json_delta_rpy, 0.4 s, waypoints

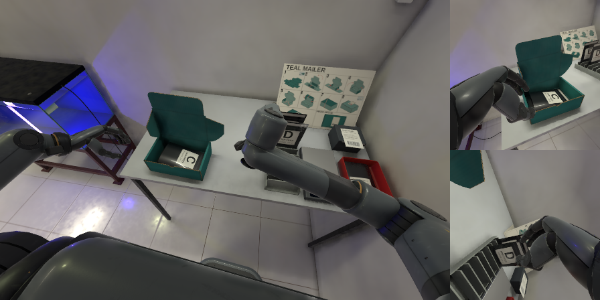R 567 -44 1042, 34 -44 -83, 92 35 20, 30, tips 17 24 124, 26 70 125, 6 70 125, -15 70 121. L 395 442 1003, 18 -49 -85, -98 -5 -18, 40, tips 17 -19 123, 26 -75 125, 6 -75 124, -15 -75 121. Base. Camera 123 17 1464, 59 14 -79, 23 -97 0

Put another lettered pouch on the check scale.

{"right": {"position": {"x": 107.4, "y": -83.6, "z": -25.3}, "rotation": {"roll": 7.1, "pitch": 15.2, "yaw": -15.2}, "grip": 0.32, "thumb": {"thumb_x": -0.1, "thumb_y": 0.2, "thumb_z": 0.0}, "index": {"index_x": 0.1, "index_y": 0.4, "index_z": 0.0}, "middle": {"middle_x": 0.0, "middle_y": 0.4, "middle_z": 0.1}, "ring": {"ring_x": -0.1, "ring_y": 0.4, "ring_z": 0.1}}, "left": {"position": {"x": 0.2, "y": 0.1, "z": -0.3}, "thumb": {"thumb_x": 0.0, "thumb_y": 0.2, "thumb_z": 0.0}, "index": {"index_x": 0.1, "index_y": 0.4, "index_z": 0.0}, "middle": {"middle_x": 0.0, "middle_y": 0.1, "middle_z": 0.0}, "ring": {"ring_x": -0.3, "ring_y": 0.2, "ring_z": 0.0}}}
